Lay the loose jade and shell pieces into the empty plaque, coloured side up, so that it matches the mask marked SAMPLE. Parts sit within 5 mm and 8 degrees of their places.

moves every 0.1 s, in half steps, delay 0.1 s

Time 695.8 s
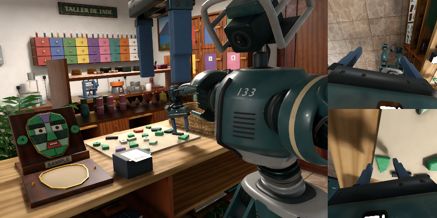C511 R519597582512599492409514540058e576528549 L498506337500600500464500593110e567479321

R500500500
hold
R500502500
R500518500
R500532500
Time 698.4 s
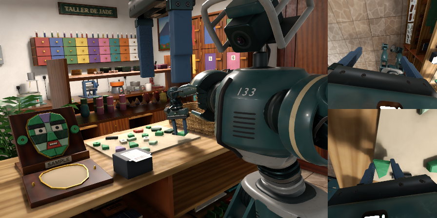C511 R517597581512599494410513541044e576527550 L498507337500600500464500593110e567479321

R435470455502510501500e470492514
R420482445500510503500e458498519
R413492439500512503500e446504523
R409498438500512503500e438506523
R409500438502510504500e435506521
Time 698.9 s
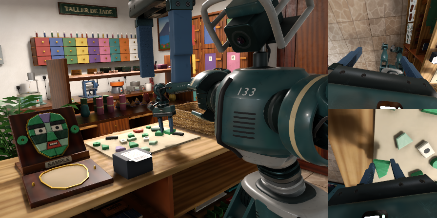C511 R500591569510599493414512549044e567526554 L498506337500600500464500593110e567479321

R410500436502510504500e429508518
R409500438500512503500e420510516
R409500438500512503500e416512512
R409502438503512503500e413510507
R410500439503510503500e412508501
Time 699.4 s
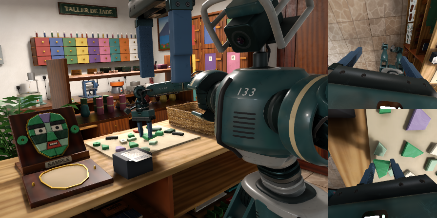C511 R472591550507600494420509559044e546528558 L498507337500600500464500593110e567479321

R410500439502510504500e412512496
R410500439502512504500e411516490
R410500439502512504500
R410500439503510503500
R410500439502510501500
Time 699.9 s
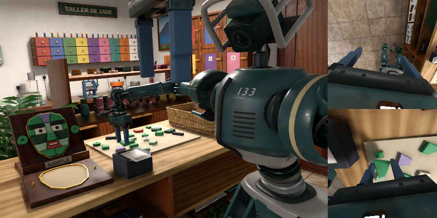C511 R449591534504600495426506567044e520532556 L498507337500600500464500593110e567479321

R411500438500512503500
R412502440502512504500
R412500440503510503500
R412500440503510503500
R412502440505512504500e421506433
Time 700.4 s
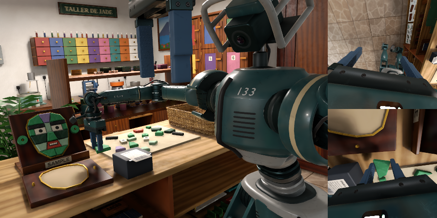C511 R422591515502600497434504575044e494536544 L498507337500600500464500593110e567479321

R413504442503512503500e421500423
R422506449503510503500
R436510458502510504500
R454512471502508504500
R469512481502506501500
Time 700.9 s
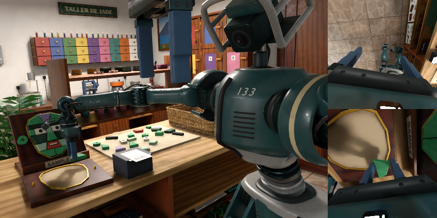C511 R402593501500600499442501582044e475537524 L498507337500600500464500593110e567479321

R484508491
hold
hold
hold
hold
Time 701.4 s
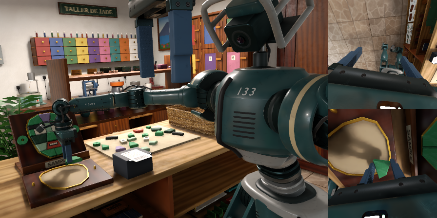C511 R399594499500600500444500583044e472538518 L498507337500600500464500593110e567479321

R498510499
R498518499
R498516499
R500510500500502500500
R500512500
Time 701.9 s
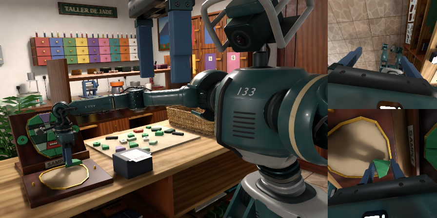C511 R398597499500600499444500583044e471539518 L498507337500600500464500593110e567479321

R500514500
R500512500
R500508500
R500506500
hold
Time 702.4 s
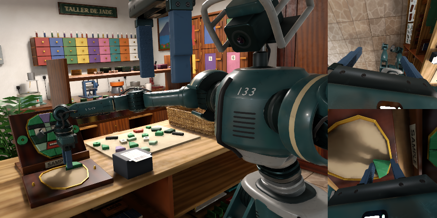C511 R398600499500600499444501583044e471540518 L499507337500600500464500593110e567479321

hold
R500506500502500501510
R500506500502500501506
hold
hold
R501498498
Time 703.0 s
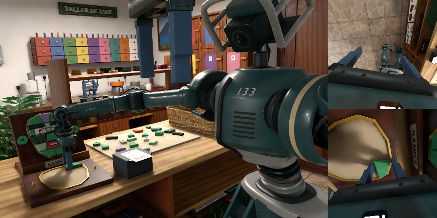C511 R398601499499600500444500583050e471541518 L498507337500600500464500593110e567479321

R500488500
R503476503
R511468509500498500500
R522464521500496500529
R538468535498496499500
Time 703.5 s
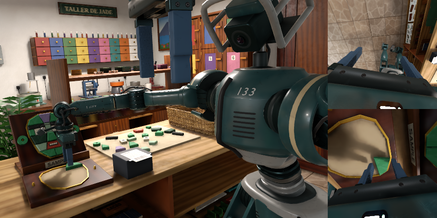C511 R399596500499600500444500583050e472539520 L498507337500600500464500593110e567479321

R555476550498494499500
R569484561500492500500
R578492569501492498500
R581498572500492497500
R581500572498492499500
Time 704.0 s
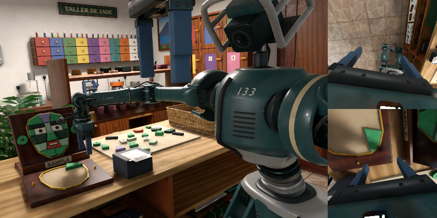C511 R415591514499600500439499579079e487536538 L498507337500600500464500593110e567479321

R580500573500492500500
R580498573500492500500
R581500572498492499500
R581500572500492497500
R581500574501492498500e586490529
